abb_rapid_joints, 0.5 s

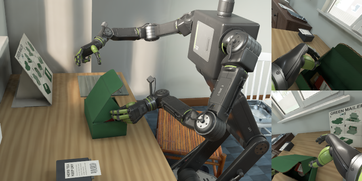R joints 47 55 -46 85 109 -41 20, 573 -212 234, -2 84 -54, 100 3 0, 82, tips 15 -2 124, 24 95 125, 6 95 125, -10 40 66, -21 39 60. L joints 32 28 -78 108 142 89 -11, 495 86 119, 86 -39 -34, -42 -91 -2, 1, tips 16 -39 124, 24 -56 125, 6 -54 124, -10 -43 56, -22 -41 51. Torso joints 443. Base. Camera 699 1161 739, -24 -87 -42, -97 23 7
T_ROB_R: MoveAbsJ [46.7,54.9,-46.3,85.4,108.9,-40.7,20.3], vmax, fine, tool0;
T_ROB_R: g_MoveTo 82.1;
T_ROB_R: Set_thumb [15.1,-2.0,124.5];
T_ROB_R: Set_index [23.8,95.0,125.5];
T_ROB_R: Set_middle [6.4,95.2,125.5];
T_ROB_R: Set_ring [-9.8,40.4,65.9];
T_ROB_R: Set_little [-21.4,38.7,59.8];
T_ROB_L: MoveAbsJ [31.6,27.8,-78.2,108.2,141.6,89.5,-11.4], vmax, fine, tool0;
T_ROB_L: g_MoveTo 0.8;
T_ROB_L: Set_thumb [15.6,-39.1,123.9];
T_ROB_L: Set_index [23.7,-55.5,125.4];
T_ROB_L: Set_middle [5.7,-54.2,124.4];
T_ROB_L: Set_ring [-10.1,-43.2,55.9];
T_ROB_L: Set_little [-21.7,-41.4,51.2];
Set_torso [442.5];
Set_base [0.0,0.0,0.0];

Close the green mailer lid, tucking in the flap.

T_ROB_R: MoveAbsJ [64.4,51.1,-56.3,89.4,87.3,-53.2,34.6], vmax, fine, tool0;
T_ROB_R: g_MoveTo 81.9;
T_ROB_R: Set_thumb [15.2,-1.4,124.4];
T_ROB_R: Set_index [23.8,95.1,125.4];
T_ROB_R: Set_middle [6.3,95.1,125.4];
T_ROB_R: Set_little [-21.2,38.7,59.9];
T_ROB_L: MoveAbsJ [31.7,27.9,-78.3,108.2,142.2,88.8,-11.5], vmax, fine, tool0;
T_ROB_L: g_MoveTo 0.0;
T_ROB_L: Set_thumb [15.6,-53.1,118.9];
T_ROB_L: Set_index [21.3,-44.4,120.9];
T_ROB_L: Set_middle [5.5,-46.8,120.9];
T_ROB_L: Set_ring [-10.2,-43.5,55.7];
T_ROB_L: Set_little [-21.0,-40.6,52.0];
